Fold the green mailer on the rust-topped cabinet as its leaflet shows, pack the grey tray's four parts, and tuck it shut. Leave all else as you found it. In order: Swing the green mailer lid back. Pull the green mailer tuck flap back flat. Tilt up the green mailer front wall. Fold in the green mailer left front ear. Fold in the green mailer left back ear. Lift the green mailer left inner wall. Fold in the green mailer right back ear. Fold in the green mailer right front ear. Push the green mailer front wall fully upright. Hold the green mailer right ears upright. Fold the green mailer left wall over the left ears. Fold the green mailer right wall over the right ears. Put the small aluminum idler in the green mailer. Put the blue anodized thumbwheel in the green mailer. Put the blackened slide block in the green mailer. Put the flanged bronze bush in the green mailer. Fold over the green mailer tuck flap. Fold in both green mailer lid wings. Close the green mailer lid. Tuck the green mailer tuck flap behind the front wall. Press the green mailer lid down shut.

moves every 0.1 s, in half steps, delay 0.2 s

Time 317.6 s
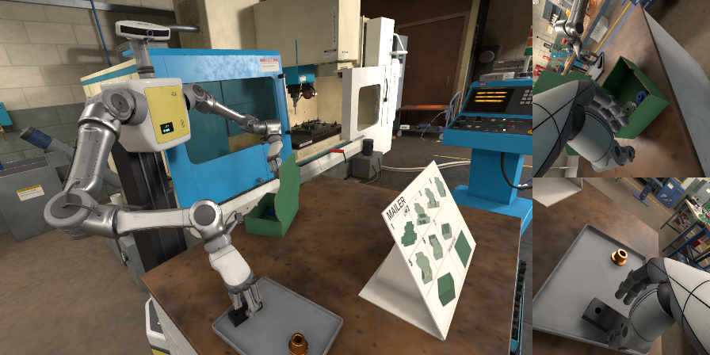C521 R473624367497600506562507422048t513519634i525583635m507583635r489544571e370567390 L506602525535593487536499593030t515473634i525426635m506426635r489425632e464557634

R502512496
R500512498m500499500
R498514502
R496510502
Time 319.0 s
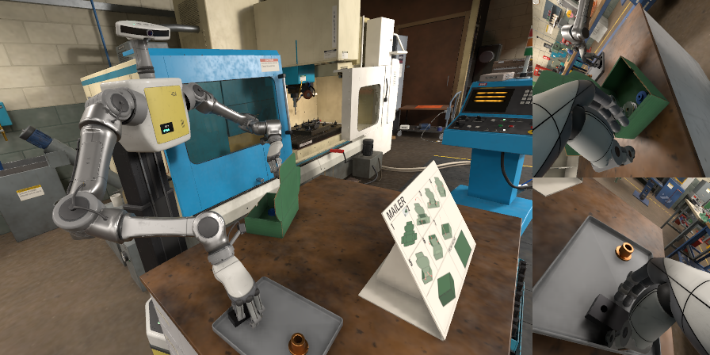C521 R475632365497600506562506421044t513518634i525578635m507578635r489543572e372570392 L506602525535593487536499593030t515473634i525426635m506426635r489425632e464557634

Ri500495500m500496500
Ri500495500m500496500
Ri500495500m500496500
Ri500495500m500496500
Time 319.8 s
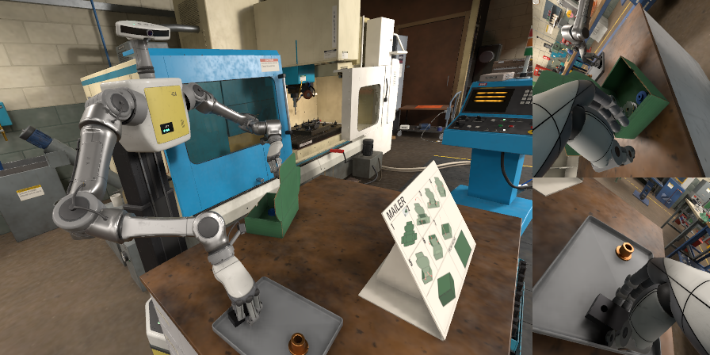C521 R475632365497600506562507421033t513518634i526567636m507568635r489543572e372570392 L506602525535593487536499593030t515473634i525426635m506426635r489425632e464557634

R498500502t501514498i499494498m500497498r500500499
Rt502525495i498489496m499492496r500500497
Rt503533492i498485495m499488494
Rt503531492r500500497
Rt503532492i497484495m499487494r500500497
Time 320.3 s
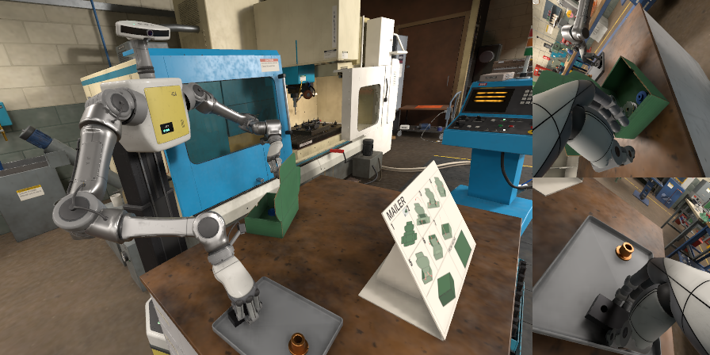C521 R475632365497600506562507421029t514520634i525565635m507565635r489543570e372570392 L506602525535593487536499593030t515473634i525426635m506426635r489425632e464557634

Rt503531491r500500497
Rt503532491r500501497
Rt503532491m500487494r500501497
R498498500t503531492i498484494r500501497
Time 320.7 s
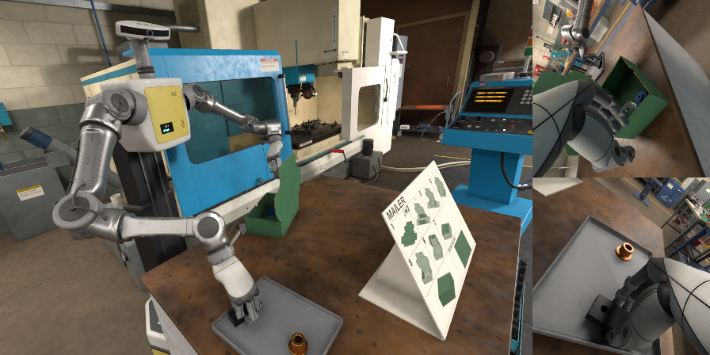C521 R475632365497600506562506421028t514520634i525565636m506565635r489543566e372570392 L506602525535593487536499593030t515473634i525426635m506426635r489425632e464557634

R498494500t502531492r500501497
R498486500t502531491
R500472502t502531492r500501498
R500460502t502531492r500502499
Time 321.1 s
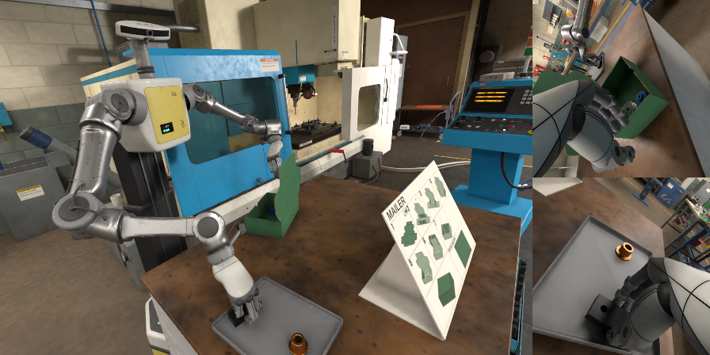C521 R474632365497600506562507421028t514521634i526565636m507565635r489545562e371570392 L506602525535593487536499593030t515473634i525426635m506426635r489425632e464557634

R498444502t502531492
R498436502t502531492e502472478
R500452502t502531492
Rt502531492
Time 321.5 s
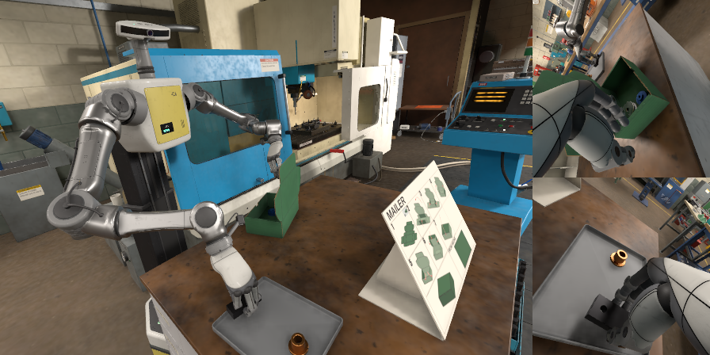C521 R474623365497600506562506421028t514521634i526565636m507565635r489547560e371568390 L506602525535593487536499593030t515473634i525426635m506426635r489425632e464557634

R498494502t502531492
Rt502531492
R498488506t502531492
R504458526500496500500t502531492
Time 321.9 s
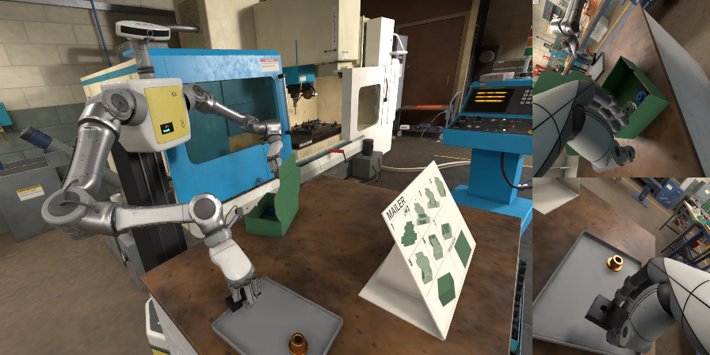C521 R475620365497600506562507421028t514521634i526565636m507565635r489547560e371565388 L506602525535593487536499593030t515473634i525426635m506426635r489425632e464557634

R512426552500490500500t502531492
R517432578500482500500t502531492
R521458596500478502500t502531492
R523478608502476502500t502531492e532508510
